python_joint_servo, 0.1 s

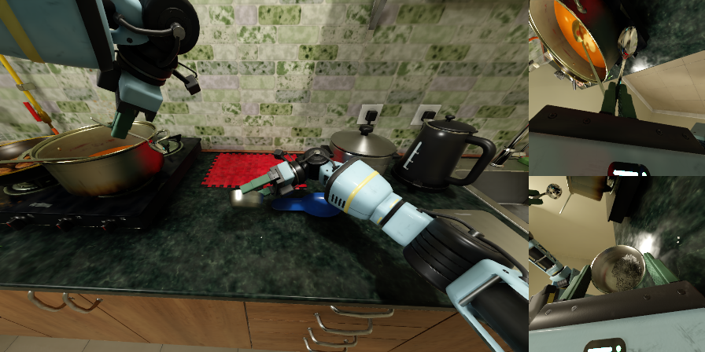R joints 102 12 -66 56 -42 76 -21, 568 61 102, -38 89 -24, 54 0 -84, 91. L joints 168 22 -124 83 -75 116 -13, 523 284 294, -2 65 -76, -80 -46 -37, 7. Torso joints 357. Camera 219 4 414, 81 3 -58, 4 -100 0
right.servo_j([1.787, 0.217, -1.160, 0.986, -0.728, 1.323, -0.359])
right.gripper.move(0.091)
left.servo_j([2.936, 0.390, -2.164, 1.455, -1.304, 2.022, -0.227])
left.gripper.move(0.007)
torso.move(0.357)

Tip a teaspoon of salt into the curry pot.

right.servo_j([1.798, 0.210, -1.161, 0.980, -0.761, 1.338, -0.445])
right.gripper.move(0.085)
left.servo_j([2.919, 0.277, -2.229, 1.367, -1.115, 2.015, -0.159])
left.gripper.move(0.004)
